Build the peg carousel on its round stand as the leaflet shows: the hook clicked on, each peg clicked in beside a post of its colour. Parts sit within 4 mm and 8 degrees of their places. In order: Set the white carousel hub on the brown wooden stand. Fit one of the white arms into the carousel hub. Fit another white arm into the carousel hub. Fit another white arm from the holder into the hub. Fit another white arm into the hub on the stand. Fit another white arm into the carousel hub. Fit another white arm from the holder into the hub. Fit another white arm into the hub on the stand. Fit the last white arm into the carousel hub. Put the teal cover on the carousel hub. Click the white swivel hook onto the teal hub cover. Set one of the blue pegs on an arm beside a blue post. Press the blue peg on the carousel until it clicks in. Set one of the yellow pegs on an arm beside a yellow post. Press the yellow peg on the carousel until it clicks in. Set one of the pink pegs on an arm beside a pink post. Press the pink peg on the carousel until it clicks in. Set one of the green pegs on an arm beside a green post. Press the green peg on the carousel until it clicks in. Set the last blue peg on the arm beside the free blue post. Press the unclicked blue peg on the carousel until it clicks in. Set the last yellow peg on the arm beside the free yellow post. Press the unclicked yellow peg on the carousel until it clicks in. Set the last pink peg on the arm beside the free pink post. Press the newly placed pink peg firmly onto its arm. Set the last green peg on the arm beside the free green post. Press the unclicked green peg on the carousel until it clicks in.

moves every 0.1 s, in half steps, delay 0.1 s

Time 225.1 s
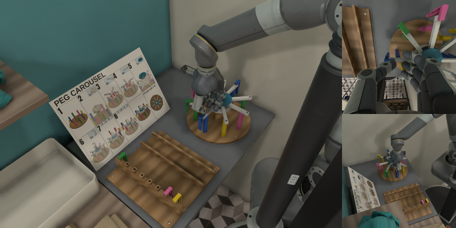C545 R528672432505600507564492576013t500481675i530517678m500517678r470517678e586552369

R508524507
R508526507t500498502
R506526506
hold
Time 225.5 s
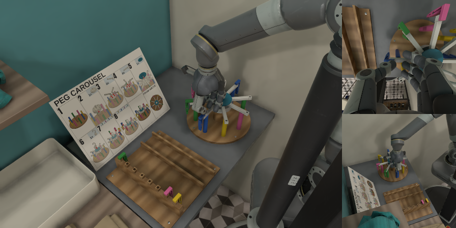C545 R528673432504600506564493576013t500481674i530517678m500517678r470517678e586552370

Rt500498503
hold
hold
R508506507t500486503i500510500m500510500r500510500
R507484504503496495500t500481503i500512500m500512500r500513500
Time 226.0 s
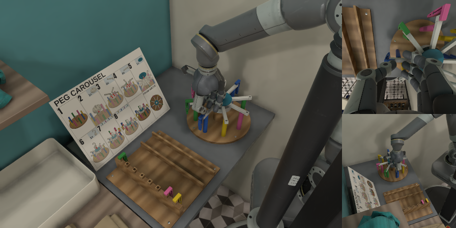C545 R528673432504600505564494576013t500481675i530518678m500518678r470517678e586553370

R501460491500474496500t500481502
R489442471497448498500t500491500
R479458441494426499500t500500499i500502500
R470486413493412500500t500504499
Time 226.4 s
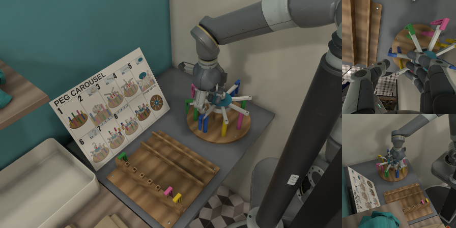C545 R527664428504600505541494591042t500464677i530529678m500529678r470529678e588551365

R463500400492406502500t500504499
R464500398492406502500
R465500401492406502500
R465500401493406505500
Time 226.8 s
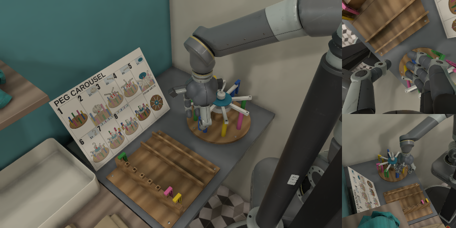C545 R519663406500600501471499596038t500467676i530529678m500529678r470530678e590549355

R464500398494406506500
R466500399494406506500
R465500401495406509500
R463502400496406511500
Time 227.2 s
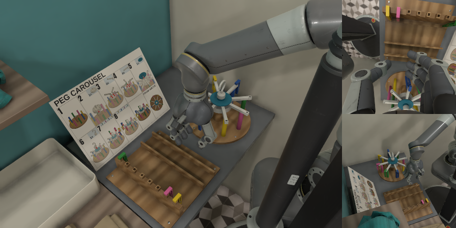C545 R511663384497600497415499552038t500468676i530529678m500529678r470530678e591548347

R463500400497408512500
R467500402498408511500
R467506406500406512500
R471516416499408513500
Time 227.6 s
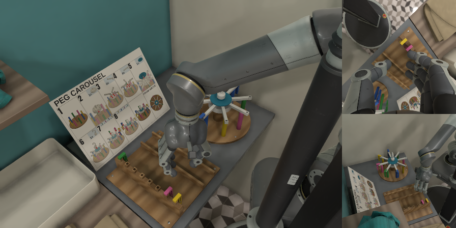C545 R503663362493599493402492483038t500468676i530529678m500529678r470530678e592548342

R479540444499412513500
R488560472501420514500
R494560490501448510500
R499546497500476504500
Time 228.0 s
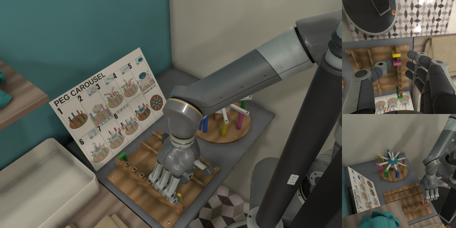C545 R499673351490599488432484429038t500468676i530529678m500529678r470530678e588548348

R503524499499492502500
hold
R500500500
hold
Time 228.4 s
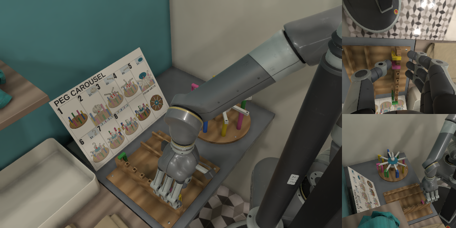C545 R499678351490599487437483425038t500468676i530529678m500529678r470530678e584549352

R499502502
R500516500
R500530500
R500534500
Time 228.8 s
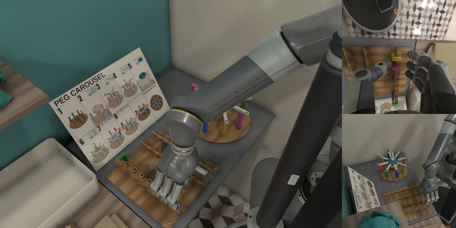C545 R499680351490599487436483425038t500468676i530529678m500529678r470530678e583549354

R503530499
R503524499
R500518500501500503500
R500510500
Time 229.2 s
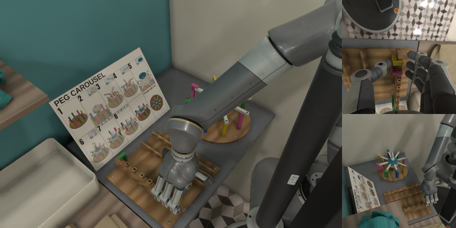C545 R499686351490599487436483425038t500468676i530529678m500529678r470530678e579551359

R500504500500500500500
R500500500
hold
Rt500508500m500496501
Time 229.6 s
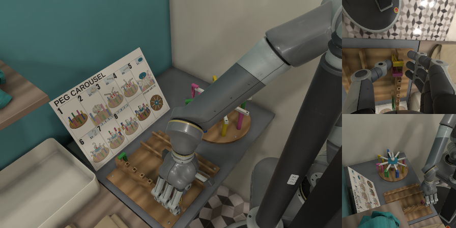C545 R499687351489599487437483425038t500468676i530529678m500529678r470530678e579551360

hold
Rt500506500m500496501
Rt500504500m500496501
Rt500506499m500496501
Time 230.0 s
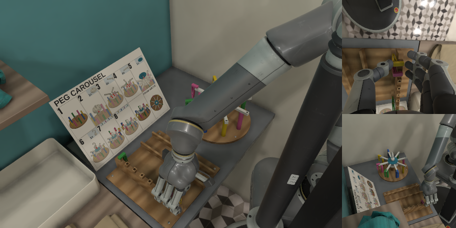C545 R499687351489599487437483425029t500473676i530529678m500525679r470530678e579551360

Rt500507498m500496501
Rt500508497m500496501
Rt500509497
Rt500509497m500494500
